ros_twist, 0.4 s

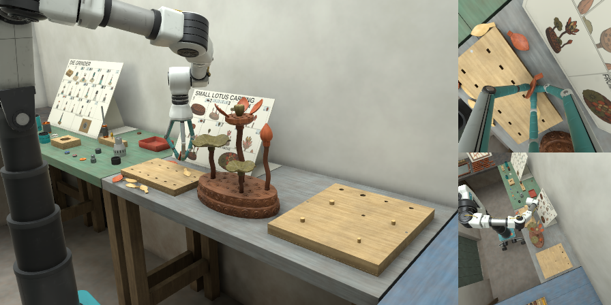R 536 -16 62, -1 2 -100, 49 -87 -3, 4, tips 0 -18 198, 3 -1 199, -5 0 199. Base. Camera -303 -1208 543, 63 71 -31, 74 -68 -4

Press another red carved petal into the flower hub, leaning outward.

twist: {linear: {x: 0.000, y: 0.000, z: 0.003}, angular: {x: 0.00, y: 0.00, z: 0.00}}
gripper: {position: 0.011}
thumb: {thumb_x: 0.000, thumb_y: 0.000, thumb_z: 0.000}
index: {index_x: 0.000, index_y: 0.000, index_z: 0.000}
middle: {middle_x: 0.000, middle_y: 0.000, middle_z: 0.000}
cmd_vel: {linear: {x: 0.000, y: 0.000}, angular: {z: 0.000}}
